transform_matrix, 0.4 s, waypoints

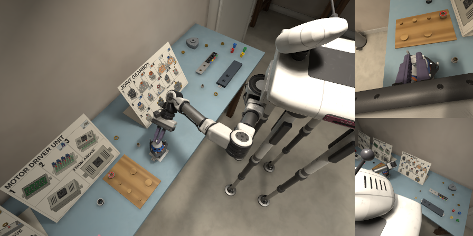R 638 365 998, 12 77 -62, 99 -17 -1, 11. Base. Camera 371 776 1968, 19 -49 -85, -94 -35 -1
matrix: 0.111 0.986 0.124 0.638 0.613 -0.166 0.772 0.365 0.782 -0.010 -0.623 0.998; gripper: 0.011
base: 0.000 0.000 0.000

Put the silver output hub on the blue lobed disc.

matrix: 0.091 0.990 0.105 0.638 0.616 -0.139 0.776 0.365 0.783 -0.006 -0.622 0.995; gripper: 0.001
